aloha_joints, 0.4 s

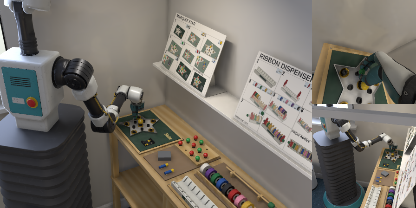R joints 20 6 77 15 -61 -16, 554 -257 63, 0 -1 -100, 98 21 0, 15, tips 15 31 124, 24 60 125, 6 61 126, -10 43 56, -22 42 51. Torso joints 447. Base. Camera -1188 -743 1160, 85 18 -49, 21 -98 1
[0.346, 0.110, 1.351, 0.256, -1.066, -0.272, 0.15, 0.015, 0.031, 0.124, 0.024, 0.060, 0.125, 0.006, 0.061, 0.126, -0.010, 0.043, 0.056, -0.022, 0.042, 0.051, 0.447, 0.000, 0.000, 0.000]

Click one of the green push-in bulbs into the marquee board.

[0.348, 0.109, 1.321, 0.258, -1.038, -0.280, 0.00, 0.015, 0.040, 0.122, 0.023, 0.058, 0.125, 0.006, 0.056, 0.123, -0.011, 0.043, 0.055, -0.021, 0.041, 0.052, 0.447, 0.000, 0.000, 0.000]
